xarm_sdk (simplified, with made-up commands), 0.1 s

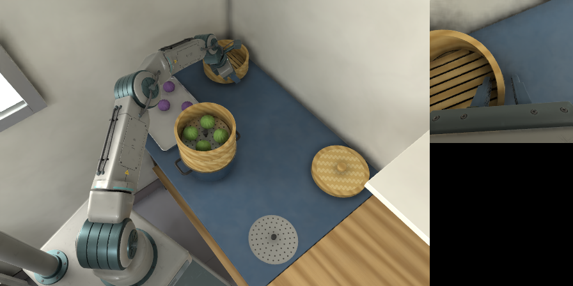R 802 161 36, 39 -27 -88, -57 -82 0, 34. Camera 67 -350 1042, 38 34 -86, 59 -81 -5
arm.set_servo_cartesian([802.0, 160.8, 35.6, -179.7, -28.3, -34.7])
arm.set_gripper_position(262)

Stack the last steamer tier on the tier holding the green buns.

arm.set_servo_cartesian([802.2, 161.0, 35.3, -180.3, -28.5, -34.4])
arm.set_gripper_position(0)
